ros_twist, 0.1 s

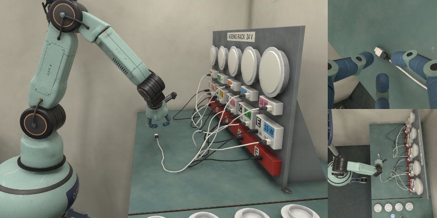R 390 120 893, 12 66 -74, 6 -75 -66, 26, tips 0 -21 147, 18 11 147, -18 11 147. Base. Camera 349 -893 1252, 6 96 -29, 100 -7 -4

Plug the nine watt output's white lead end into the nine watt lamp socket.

twist: {linear: {x: -0.042, y: 0.037, z: -0.114}, angular: {x: 0.05, y: 0.37, z: 0.22}}
gripper: {position: 0.027}
thumb: {thumb_x: 0.000, thumb_y: 0.000, thumb_z: 0.000}
index: {index_x: 0.000, index_y: 0.000, index_z: 0.000}
middle: {middle_x: 0.000, middle_y: 0.000, middle_z: 0.000}
cmd_vel: {linear: {x: 0.000, y: 0.000}, angular: {z: 0.00}}
